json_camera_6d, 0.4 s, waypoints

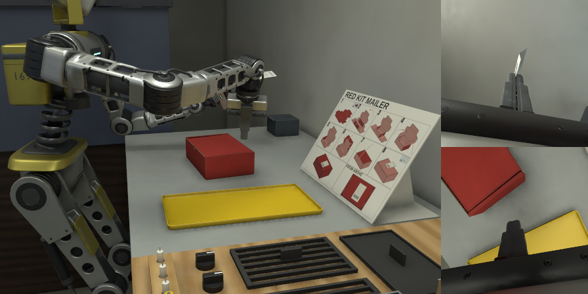R 70 -37 1205, -4 85 53, 100 8 -4, 0. L 93 -246 1541, 89 -45 -6, 43 79 45, 0. Base. Camera 465, -1 -96 -28
{"right": {"position": [0.070, -0.037, 1.205], "rotation": [0.077, -0.526, 0.847, 0.996, 0.075, -0.043], "gripper": 0.000}, "left": {"position": [0.093, -0.246, 1.541], "rotation": [0.148, 0.425, -0.893, 0.425, 0.788, 0.446], "gripper": 0.000}, "base": [0.000, 0.000, 0.000]}

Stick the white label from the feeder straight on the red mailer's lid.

{"right": {"position": [0.070, -0.037, 1.205], "rotation": [0.077, -0.526, 0.847, 0.996, 0.076, -0.043], "gripper": 0.000}, "left": {"position": [0.089, -0.249, 1.542], "rotation": [0.132, 0.471, -0.872, 0.503, 0.726, 0.469], "gripper": 0.000}, "base": [0.000, 0.000, 0.000]}
